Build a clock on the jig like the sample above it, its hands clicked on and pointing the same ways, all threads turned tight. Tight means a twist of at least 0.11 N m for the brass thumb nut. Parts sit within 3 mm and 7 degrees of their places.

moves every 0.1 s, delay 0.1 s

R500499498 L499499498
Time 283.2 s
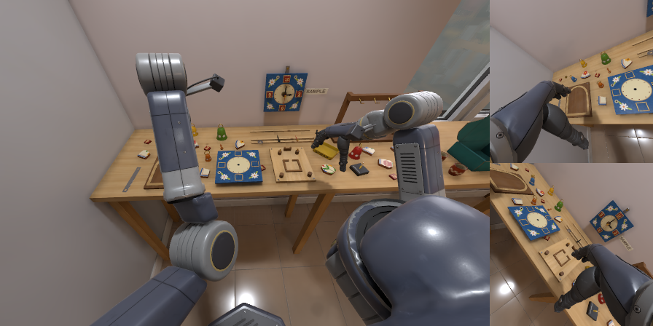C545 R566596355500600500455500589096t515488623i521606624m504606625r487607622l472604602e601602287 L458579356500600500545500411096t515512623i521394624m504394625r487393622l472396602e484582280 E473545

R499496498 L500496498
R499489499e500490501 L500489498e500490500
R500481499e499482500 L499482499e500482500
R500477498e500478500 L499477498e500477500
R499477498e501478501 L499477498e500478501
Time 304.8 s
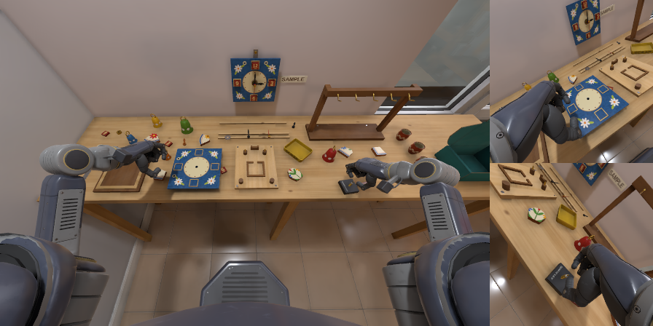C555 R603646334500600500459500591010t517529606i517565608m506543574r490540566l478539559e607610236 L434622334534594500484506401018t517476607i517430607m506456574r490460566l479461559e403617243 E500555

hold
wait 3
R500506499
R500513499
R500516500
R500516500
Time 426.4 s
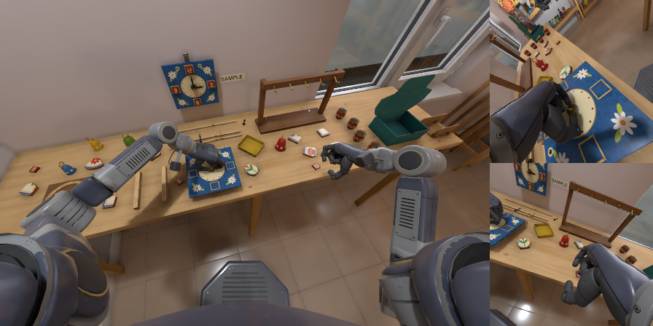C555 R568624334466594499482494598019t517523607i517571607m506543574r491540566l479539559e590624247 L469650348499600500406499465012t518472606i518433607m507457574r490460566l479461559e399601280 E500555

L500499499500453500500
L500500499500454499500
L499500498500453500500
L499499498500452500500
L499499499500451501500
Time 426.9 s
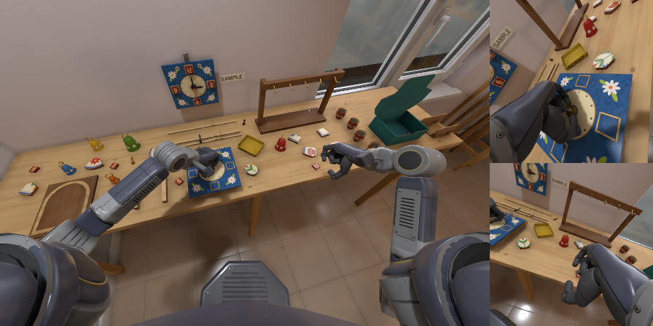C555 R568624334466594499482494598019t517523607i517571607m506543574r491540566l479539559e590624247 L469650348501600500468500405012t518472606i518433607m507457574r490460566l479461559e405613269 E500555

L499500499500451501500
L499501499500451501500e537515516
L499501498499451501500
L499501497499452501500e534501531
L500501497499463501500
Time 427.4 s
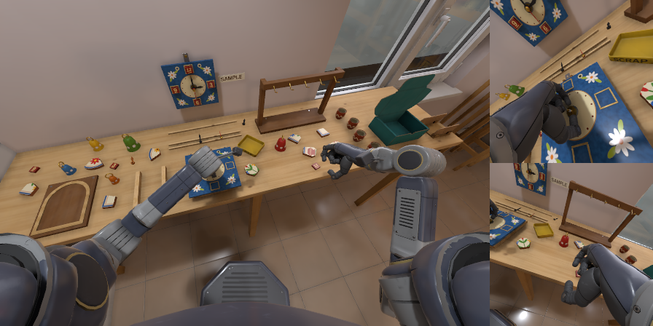C555 R568624334466594499482494598019t517523607i517571607m506543574r491540566l479539559e590623247 L468650348501600500556499417012t518472606i518433607m507457574r490460566l479461559e424620277 E500555

L500500498500482501500
L499500498500495501500
hold
L499500499
hold
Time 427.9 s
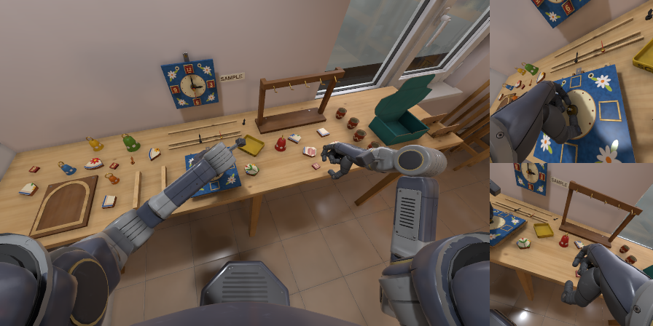C555 R568624334466594499482494598019t517523607i517571607m506543574r491540566l479539559e590623247 L468649347500600501568500427012t518472606i518433607m507457574r490460566l479461559e427620280 E500555

hold
L499500499t500495500i500505500
hold
L498499498
Lt500502500i500501500
L499500499t500494497i501508496m500500498r500499498l500500499
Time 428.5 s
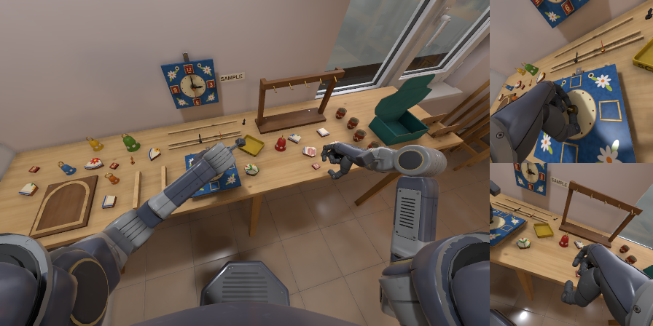C555 R568624334466594499482494598019t517523607i517571607m506543574r491540566l479539559e590623247 L468649347500600500568500427008t518470606i518437608m507457574r490460566l479461559e427620280 E500555

Lt501485492i503515491m500500497r500500497l500500497
L500500499500502500500t502479489i504519488m500500497l501500497
L499499499500511500500m500500497r500500497
L499499499500521500500t502478488i504521487m500500497r500500497l501499498
L499500500500525500500m500500497l501500498e482500485
L500500500500526500500i504522486m500500497r500500497l500500498
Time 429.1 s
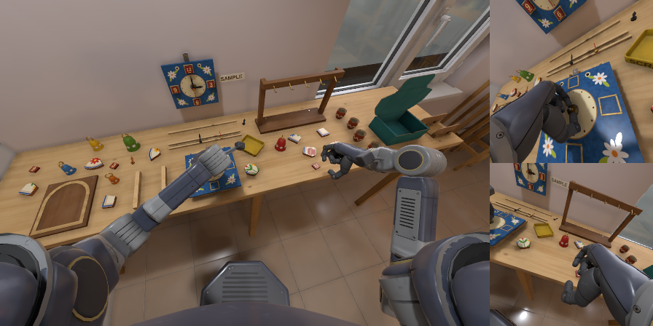C555 R568624334466594499482494598019t517523607i517571607m506543574r491540566l479539559e590623247 L468649347500600500551500414006t519468606i519437608m507456569r490460562l479460556e422621275 E500555

L500500500500526500500m500500497l500500498
L500500500500526500500t501478487m500500497r500499497l500500498
L500500500500526500500e481494489
L500500500500524499500m500500497r500499498l500499498
L500500499501515499500
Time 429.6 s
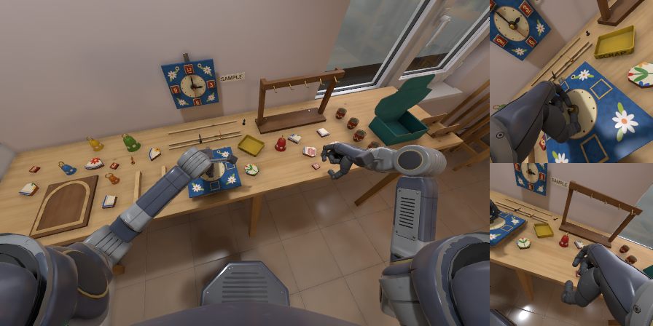C555 R568624334466594499482494598019t517523607i517571607m506543574r491540566l479539559e590624247 L468650348500600499505499400006t520468607i518438608m507456565r490460558l479460553e413619269 E500555

hold
Lm500499499r500499499l500499499
hold
L501500499500502500500
L501500500500512500500t499478486r500499499
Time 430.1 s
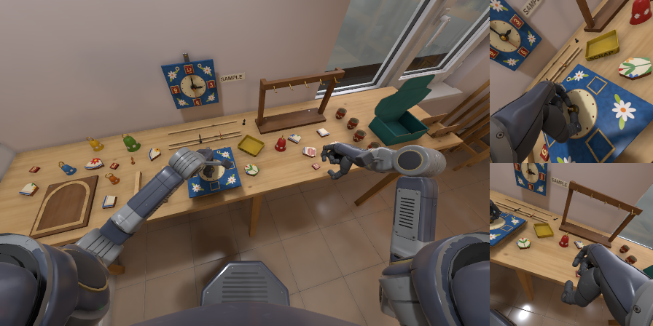C555 R568624334466594499482494598019t517523607i517571607m506543574r491540566l479539559e590624247 L468650348500600500496500400007t520468607i518437608m507455562r490459557l478458551e412618268 E500555

L501501500500522500500e482488502
L501500499500526500500
L500500499500526500500
L501500500500526500500
L501501499500527500500
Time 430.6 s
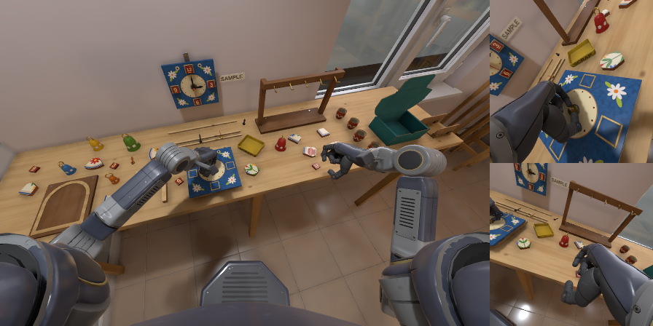C555 R568624334466594499482494598019t517523607i517571607m506543574r491540566l479539559e590623247 L468649348500600499454500411007t522468607i518437609m507455562r490458556l478458551e402611269 E500555

L502501498500527500500
L502501498500525500500e489481512
L502501499500516500500
hold
Lt493478486i505522485r499499500
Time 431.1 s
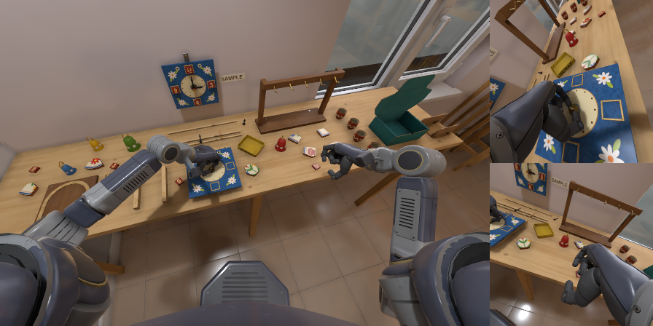C555 R568624334466594499482494598019t517523607i517571607m506543574r491540566l479539559e590624247 L468650349500600500428500431007t525468607i518437609m507455562r490458556l478458551e397604273 E500555

hold
L500499499500500500500
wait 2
Lt492478485i505522483
Lt493481489i504520487
Lt497492496i502509495
Lt500501500i500499500
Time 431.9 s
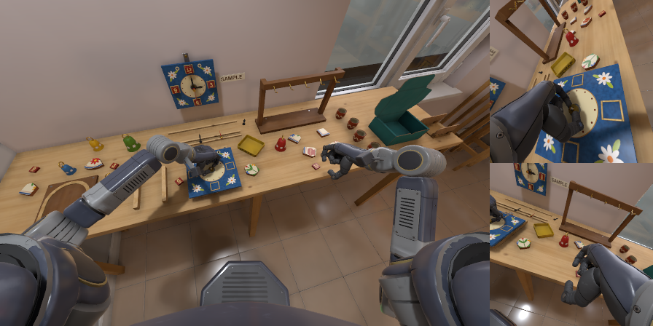C555 R568624334466594499482494598019t517523607i517571607m506543574r491540566l479539559e590624247 L468649349500600500429500430007t525468607i518437609m507455562r489457556l478458551e397604273 E500555

L501500499t500502500i500498500
Lt500504500i500496500
Lt500505501i500496500
Lt500503500i499497500
Lt496501500m500501505r500502503l501502502
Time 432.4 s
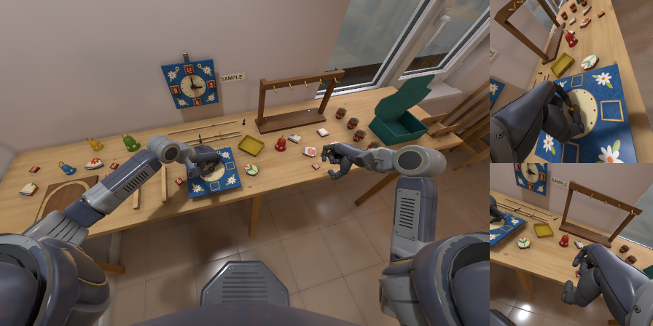C555 R568624334466594499482494598019t517523607i517571607m506543574r491540566l479539559e590624247 L468650349500600500428500431013t525473607i518433609m507455562r489457556l478458551e397604273 E500555

Lt494500499i500500499m500502507r500502506l501503503
Lt494500499m500501509r500501504l500501504
Lt496500499r500500503l500501503
Lm500499504r500500502
Lm500499503l501500502
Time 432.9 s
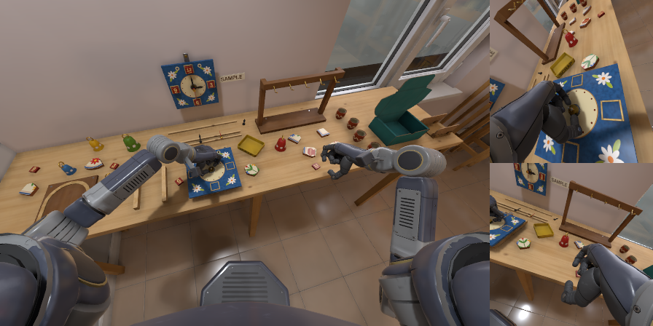C555 R568624334466594499482494598019t517523607i517571607m506543574r491540566l479539559e590624247 L468650349500600500428500431013t519473606i517433608m507457571r490459561l478460555e397604273 E500555

Lt499500500r500500502l501500502
Lr500500502
Lt499498500i500503500r500501503l500500503
Lt500495500i501505500
hold
Li500505500
Lt500501500i500502499
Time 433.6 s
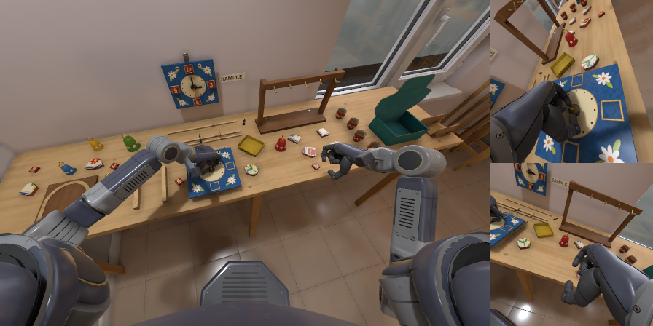C555 R568624334466594499482494598019t517523607i517571607m506543574r491540566l479539559e590624247 L468650349500600500428500431008t518469606i518437608m507456574r490460566l478461559e397604273 E500555

Lt501492496i502510495m500500498r500499498l501500498
Lt502483491i504517489m500500497r500500497
Lt502479488i504520487l501499497
Lm500500497r500500497
Lt502481490i504520489m500500497r500500497l501499498
Lt501485492i503516491m500500497l500500498
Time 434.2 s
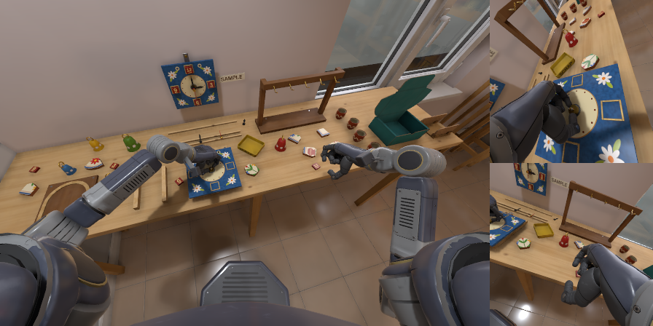C555 R568624334466594499482494598019t517523607i517571607m506543574r491540566l479539559e590624247 L468649349500600500428500431007t518469606i518438608m507456571r490460562l479460556e397604273 E500555

Lt501489495i502513494m500500497r500500497l500500498
Lt501489494i502513493m500500497l500500498
Lt501487493i503514492m500500497r500499497l500499498
L500501498500507500500t502484491i504517490m500500497l500499498
L501501498500514500500t502482490i504518489m500500497r500499498l500499498
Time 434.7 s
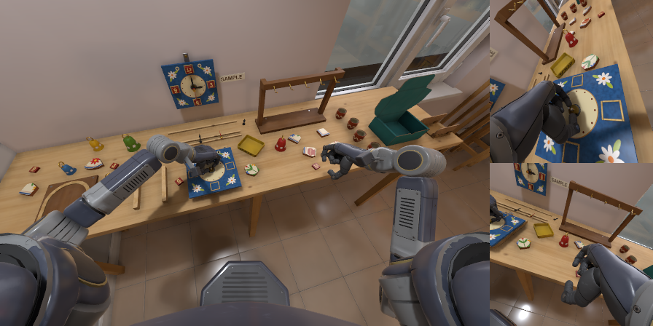C555 R568624334466594499482494598019t517523607i517571607m506543574r491540566l479539559e590624247 L468649349500600500427500432007t518469607i518438608m507456566r490459558l478459553e397604273 E500555

L502501497500517500500t502480488i505520487r500499498l500499498
L502501497500518500500t501478487i505522486m500499498
L502501496500518500500i505522485r500499499
L502501496500518500500t499479487r500498499
L502501495500512500500
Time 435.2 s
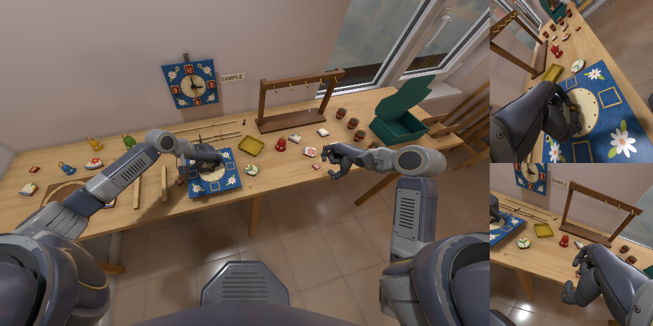C555 R568624334466594499482494598019t517523607i517571607m506543574r491540566l479539559e590624246 L468649349500600500409500460006t522468606i518438608m507455562r490458556l478458551e398600278 E500555

L502501495
L502501495499502500500
hold
L500499499500500500500
hold
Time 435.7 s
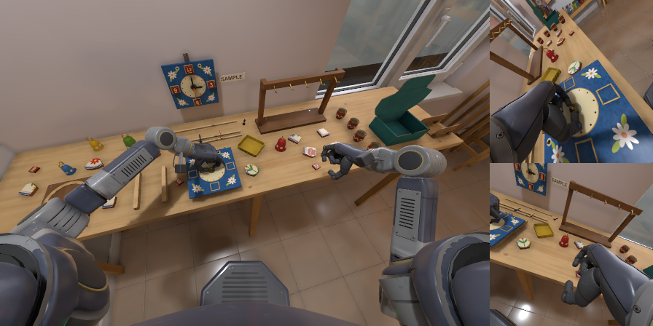C555 R568624334466594499482494598019t517523607i517571607m506543574r491540566l479539559e590624246 L468649349500600500407500462006t522468606i518438609m507455562r490457555l478458551e398600279 E500555

Lt496479487i505523484
hold
Lt498480488i505522485
L501500497t497490495i502512494
L502501495500502500500t500501500i500501500
Lt500502500i500498500
L501502496499502501500t501503501i500497500
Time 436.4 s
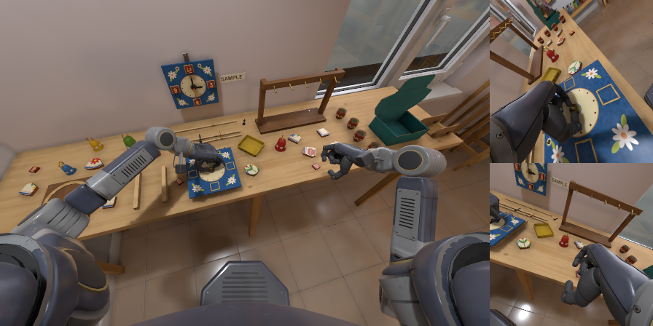C555 R568624334466594499482494598019t517523607i517571607m506543574r491540566l479539559e590624246 L468649349501600500407501463007t521468607i518438609m507455562r490457555l478458551e398600279 E500555

Lt501504501i500496500
L500500499t499506500i499494499m500501503r500502502l500501502
Lt497504499m500502507r500501503l500501503
Lt496502499i499498499m500501508r500502507l501502506
Lm500501507r500500505l501501503
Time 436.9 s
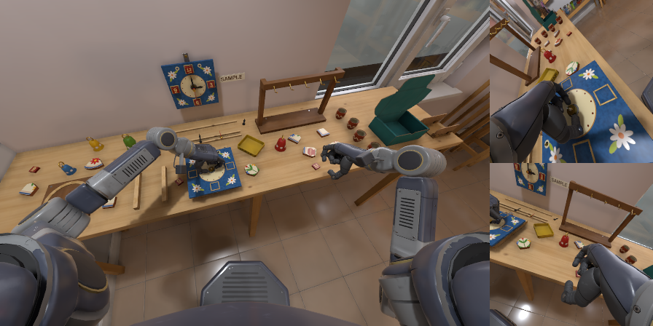C555 R568624334466594499482494598019t517523607i517571607m506543574r491540566l479539559e590624247 L468650348500600499407499464016t521474607i517431608m507456565r490458557l478459552e398600279 E500555

Lt498500500i500501500m499500505r500501503
Lr500500502l500500502
hold
Lm500500501r500500502
Lr500500502l500500502
L500498499
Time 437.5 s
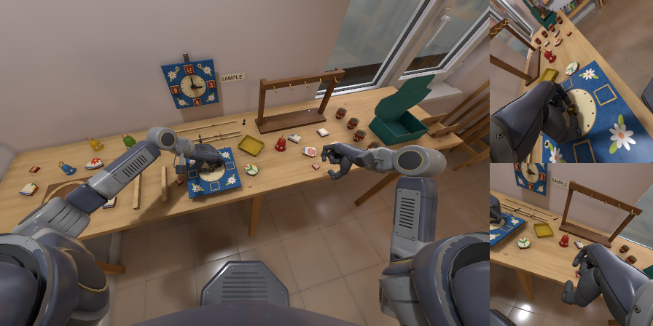C555 R568624334466594499482494598019t517523607i517571607m506543574r491540566l479539559e590624247 L468650348500600499407499464016t518475606i517431608m506457574r490459564l478460558e398600279 E500555

L500496499r500500502
L500493499r500501501l501501501
L500490499
L498483499500498500500
L497475499500495500500t499501500i500499500
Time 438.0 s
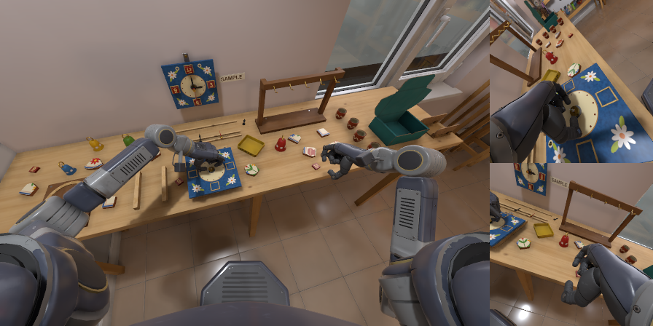C555 R568624334466594499482494598019t517523607i517571607m506543574r491540566l479539559e590624247 L468645348500600499407499463016t518475606i517431608m506457574r490460566l479461560e397598280 E500555

L487475501500493500500t499502500
L474481502500492500500e487491489
L462489502500489500500t500501500e485494482
L455498503500487500500e487499476
L451504504500487500500e490502475
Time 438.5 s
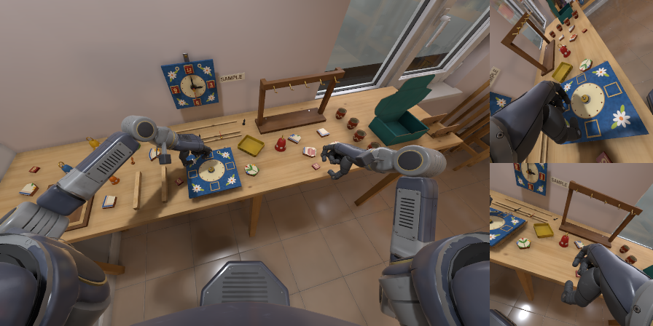C555 R568624334466594499482494598019t517523607i517571607m506543574r491540566l479539559e590624247 L453637350500600500415500447018t517476606i517430608m506457574r490460566l479461560e390595272 E500555

L450506504500488500500e492502477
L450507504500488500500e493502480
L450507504500489500500e494501483
L450506504500489500500e496500486
L449506504500489501500e497499488
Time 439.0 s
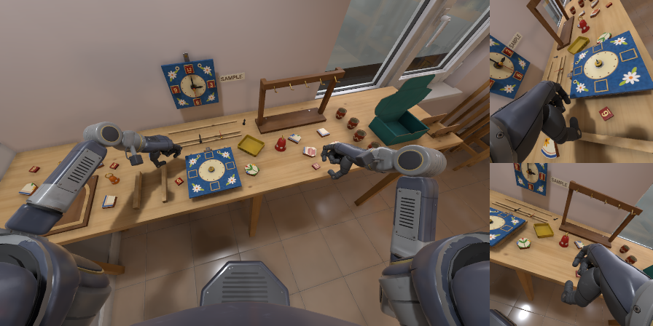C555 R568624334466594499482494598019t517523607i517571607m506543574r491540566l479539559e590623247 L428640352500600499428500431018t517476606i517430608m506457574r490460566l479461560e387596263 E500555

L449507504500489501500e497499491
L449506504500489500500e497498494
L450505504500489500500e498497496
L450506504500488501500e498497499
L450506504501488501500e498496502
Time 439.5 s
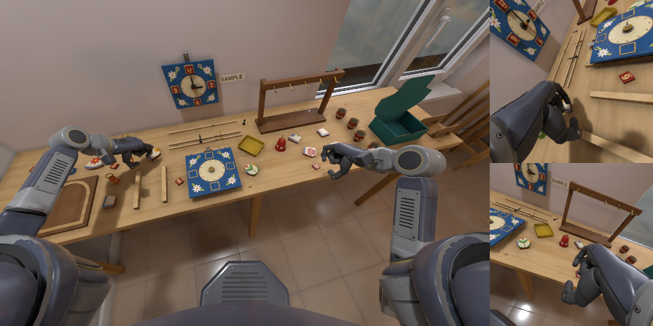C555 R568624334466594499482494598019t517523607i517571607m506543574r491540566l479539559e590624247 L399644355501600499444500417018t517476606i517430608m506457574r490460566l479461560e386595258 E500555

L450506504501489500500e498495505
L451506504500488500500
L453507504500486501500
L458507504500488501500
L465508503500493501500
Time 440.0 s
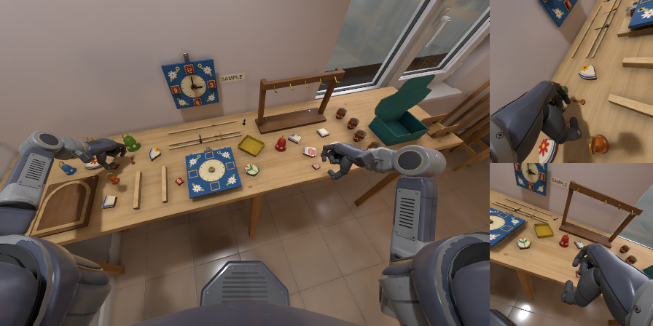C555 R568624334466594499482494598019t517523607i517571607m506543574r491540566l479539559e590624247 L372648357501600500466500406018t517476606i517430608m506457574r490460566l479461560e385593261 E500555

L476510501500497501500
L487512500
L495509500
L499504499
hold
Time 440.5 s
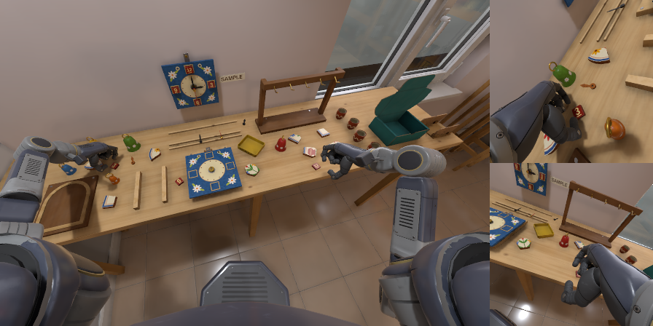C555 R568624334466594499482494598019t517523607i517571607m506543574r491540566l479539559e590624247 L363654358500600499470499405018t517476606i517430608m506457574r490460566l479461560e387593267 E500555

hold
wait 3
L501498500
hold
L501498499
hold
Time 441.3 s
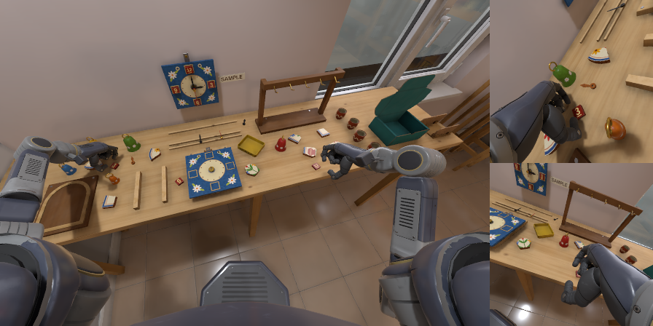C555 R568624334466594499482494598019t517523607i517571607m506543574r491540566l479539559e590624247 L363654358500600499470499405018t517476606i517430608m506457574r490460566l479461560e387593267 E500555

hold
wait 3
L502506499501499500500
L503513499
L502514498500499500500e502503502
L501510499
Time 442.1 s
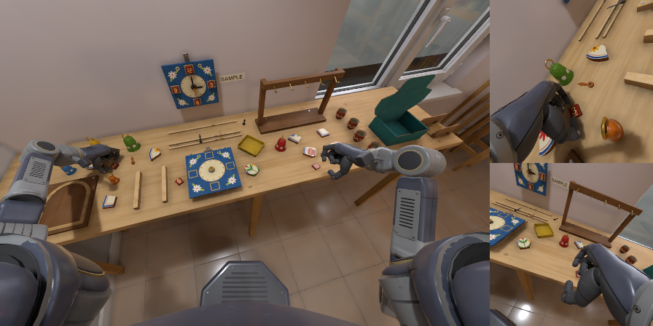C555 R568624334466594499482494598019t517523607i517571607m506543574r491540566l479539559e590624247 L363658358500600500471500404018t517476606i517430608m506457574r490460566l479461560e388594267 E500555

L501505499
L501501499
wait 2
Lt500496500i500505500
Lt501495500i501505500
Li501505500
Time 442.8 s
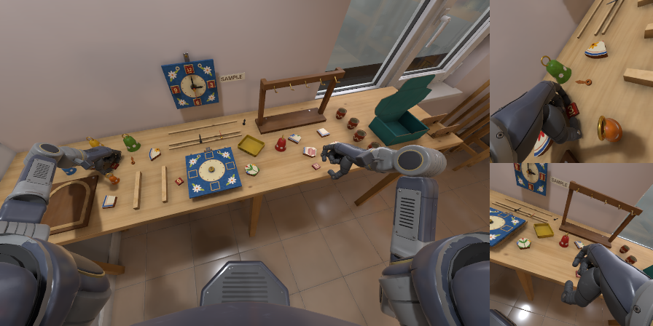C555 R568624334466594499482494598019t517523607i517571607m506543574r491540566l479539559e590624247 L363660358500600500471500404015t517475606i517433608m506457574r490460566l479461560e388595267 E500555

Li501505500
Lt499501499i500502499
Lt499499499i500504498m500500497r500500497l500500498
hold
Lt501495499i501504499m500500497r500500497l501500497
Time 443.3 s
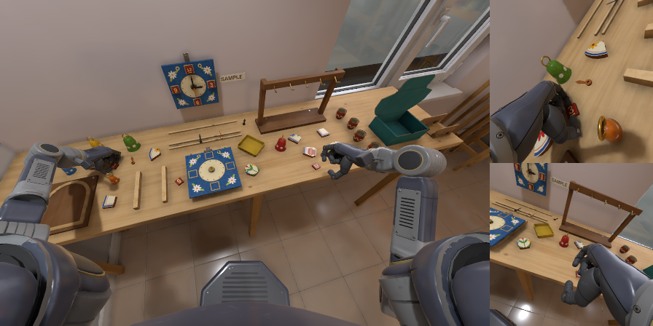C555 R568624334466594499482494598019t517523607i517571607m506543574r491540566l479539559e590624247 L363660358500600500471500404012t517473606i518436608m506457572r490460564l479461559e388594267 E500555

Lm500500497r500500497l501499497
Li501505498m500500497
Lm500500497r500500497l500500498
Lm500500497r500500497l500500498
L501498499
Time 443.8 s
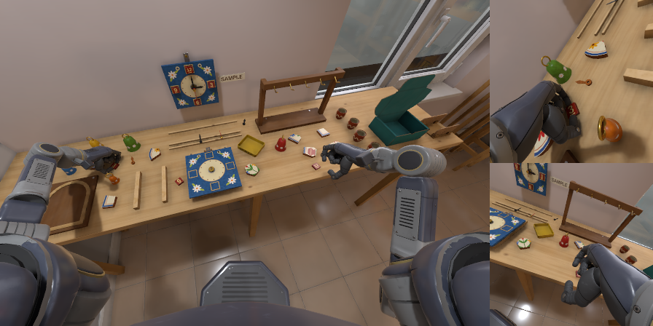C555 R568624334466594499482494598019t517523607i517571607m506543574r491540566l479539559e590624247 L363660358500600500471500404011t518472607i518436608m506457567r491460560l479461554e388594267 E500555

L501496499m500499498r499499498l500499498
L500493499
L500490499
L501488499m500499499r500498499l500499499
L503487499
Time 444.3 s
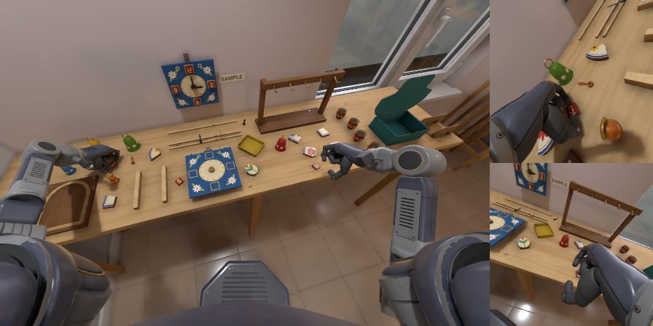C555 R568624334466594499482494598019t517523607i517571607m506543574r491540566l479539559e590624247 L363656358500600500471500404012t518472607i518436608m506456565r490459558l478459552e387594266 E500555

L514489499500498500500
L527491498500497500500
L539491497500495500500e498506479
L547490496500494500500e498504479
L552490496500494500500e500504484
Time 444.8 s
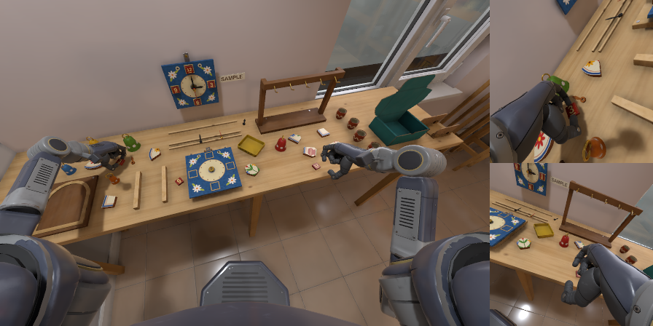C555 R568624334466594499482494598019t517523607i517571607m506543574r491540566l479539559e590623247 L376651358500600500477500403012t518472607i518436608m506455565r490458557l478459552e386595259 E500555

L553489497500493500500e501505489
L553489497500493499500e502505495
L553489497500493499500e503505500
L553489497500493499500
L553489496500493500500
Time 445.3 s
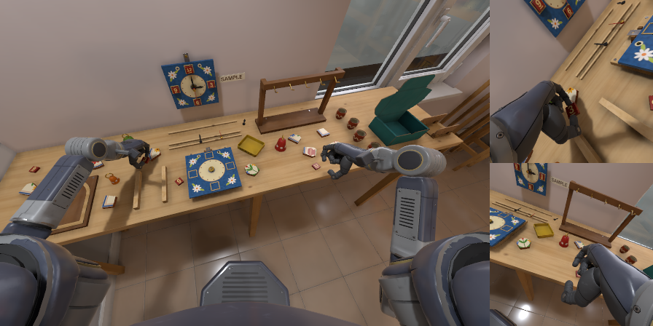C555 R568624334466594499482494598019t517523607i517571607m506543574r491540566l479539559e590624247 L408645356500600500491500400012t518472607i518436608m506455565r490458557l478459552e387599254 E500555

L552489496500493500500
L552489497500493499500e510507519
L552489497500493500500e511506524
L553489497500493500500e514506528
L552489497500493500500e516506532
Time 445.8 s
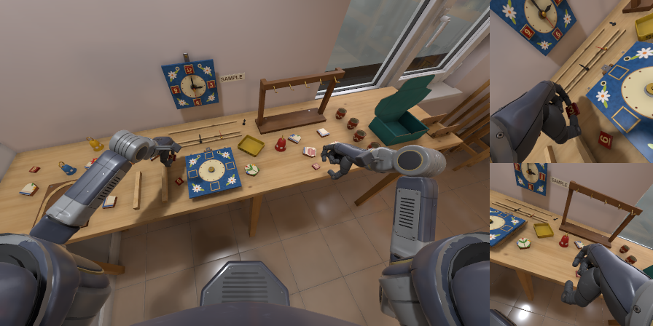C555 R568624334466594499482494598019t517523607i517571607m506543574r491540566l479539559e590624247 L437640355500600500504500400012t518472607i518436608m506455565r490458557l478459552e393604265 E500555

L552490496499493500500e519504535
L552490496499493500500e523502538
L552489497500493500500e526500539
L552489497500493500500e530499539
L552491496500493500500e534497539
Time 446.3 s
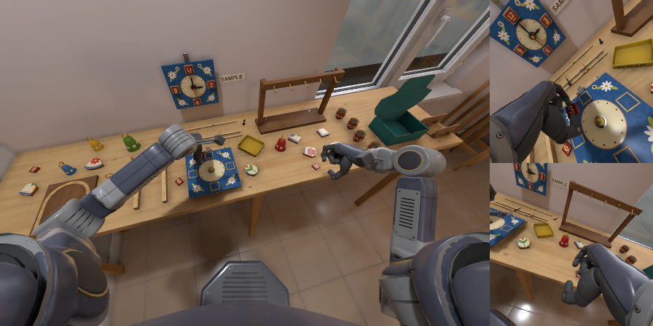C555 R568624334466594499482494598019t517523607i517571607m506543574r491540566l479539559e590624247 L465634353500600500517500402012t518472607i518436608m506455565r490458557l478459552e407604285 E500555

L551499496500493500500e537498534
L547508497500493499500e538501526
L532522497e526506510
L516532498
L505529498
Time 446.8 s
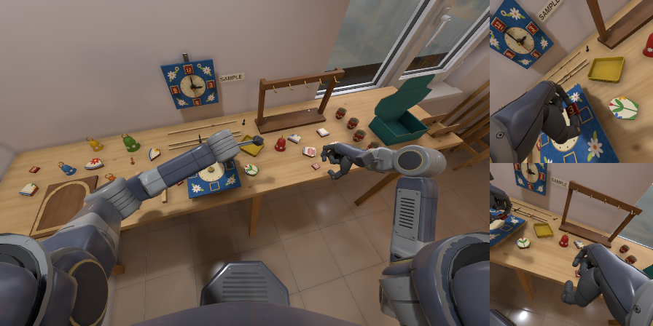C555 R568624334466594499482494598019t517523607i517571607m506543574r491540566l479539559e589624246 L486642352500600499526499404012t518472607i518436608m506455565r490458557l478459552e422606295 E500555

L500520499501500500500
L499510499
L499503499500500500500
hold
hold
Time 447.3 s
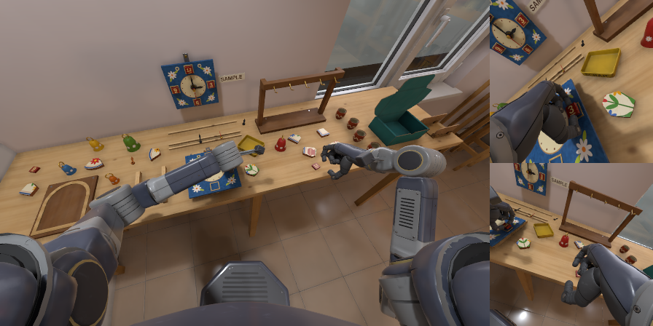C555 R568624334466594499482494598019t517523607i517571607m506543574r491540566l479539559e590624247 L486648352500600500527500404012t518472607i518436608m506455565r490458557l478459552e422609293 E500555

hold
hold
L499499499
hold
hold
L499499499
hold
hold
Lt499497498
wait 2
L499500499499501500500
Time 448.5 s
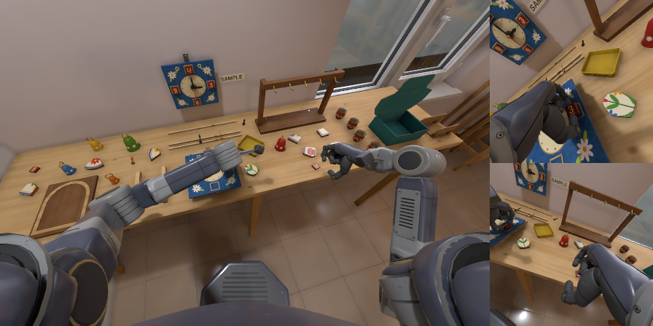C555 R568624334466594499482494598019t517523607i517571607m506543574r491540566l479539559e590624247 L486647352500600500526500404012t518472607i518435608m506455565r490458557l478459552e422609293 E500555

L499501499498503499500
L499502499498502499500
L499504499
L500505499
L500505499
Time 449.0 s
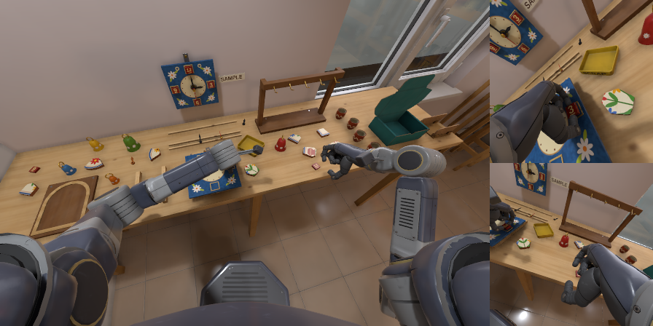C555 R568624334466594499482494598019t517523607i517571607m506543574r491540566l479539559e590624247 L486649352501600497524497403012t518472607i518435608m506455565r490458557l478459552e422609292 E500555

hold
hold
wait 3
Lt499498499i500503499
Lt500501500i500501500
Lt500502500i500499500
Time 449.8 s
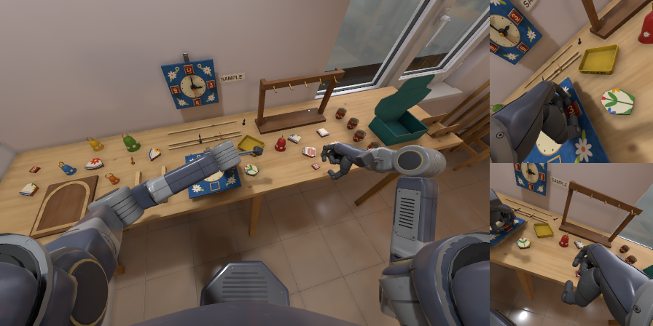C555 R568624334466594499482494598019t517523607i517571607m506543574r491540566l479539559e590624247 L486650352501600497524497403012t517472607i517435608m506455565r490458557l478459552e422609292 E500555

Lt500503500i500497500
Lt500504501i500495500
L499500499t499504500i499494500m500501502r500500502l500500502
Lt499502499i499494500m500501505l501502503
Lm500501507r500502506l501503503
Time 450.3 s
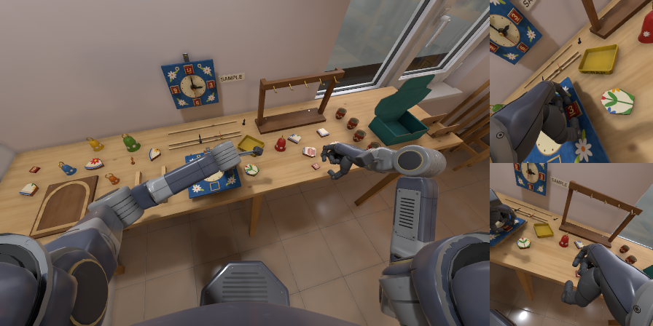C555 R568624334466594499482494598019t517523607i517571607m506543574r491540566l479539559e590624247 L486650352501600497524497403020t517478607i517429607m506456567r490458559l478459553e422609292 E500555

Li500499500m500500506l500501502
Li500501500m500500504r500500504l500500502
Lm500500503r500500502l500500502
Lr500500502
R501503503500499499500t500501500i500499500 L499498499l500500502
R503510509501496496500 L499496499r500500502
